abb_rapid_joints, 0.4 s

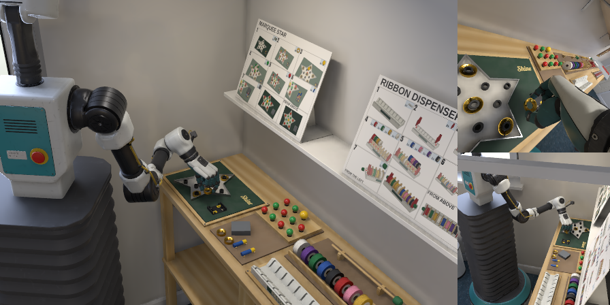R joints 15 9 75 -28 -98 99, 412 -409 67, -1 -1 -100, -24 -97 1, 16, tips 15 26 124, 16 69 126, 6 45 63, -10 42 56, -22 42 51. Torso joints 447. Base. Camera -1243 -598 1160, 87 6 -49, 8 -100 1
MoveAbsJ [15.0,9.1,75.4,-28.4,-97.9,98.8], vmax, fine, tool0;
g_MoveTo 16.2;
Set_thumb [14.7,25.9,123.9];
Set_index [15.6,69.4,125.5];
Set_middle [6.0,44.9,62.6];
Set_ring [-10.1,42.4,56.0];
Set_little [-22.1,41.7,50.8];
Set_torso [447.1];
Set_base [0.0,0.0,0.0];

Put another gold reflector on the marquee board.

MoveAbsJ [27.8,-1.0,57.1,-38.2,-89.3,97.7], vmax, fine, tool0;
g_MoveTo 1.2;
Set_thumb [15.2,33.1,122.5];
Set_index [16.2,62.2,124.0];
Set_middle [6.0,44.9,62.5];
Set_ring [-10.6,41.9,56.6];
Set_little [-21.8,41.7,50.7];
